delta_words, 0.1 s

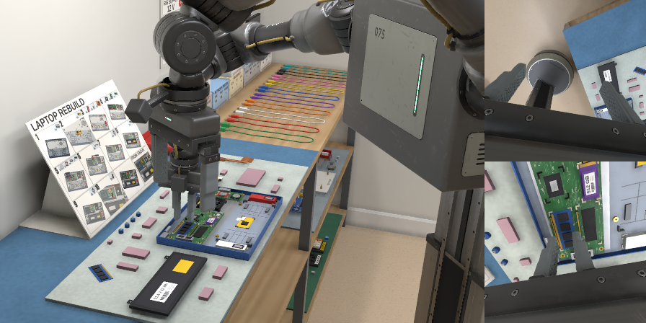R -105 706 1417, 0 100 0, 96 0 -28, 22. L -68 395 881, 0 100 0, -62 0 79, 110. Base. Camera 766, 2 37 93, 100 -4 0

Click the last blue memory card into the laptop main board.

R left 21 up 10 near 27 ccw 7 open 4 L right 0 B500500500
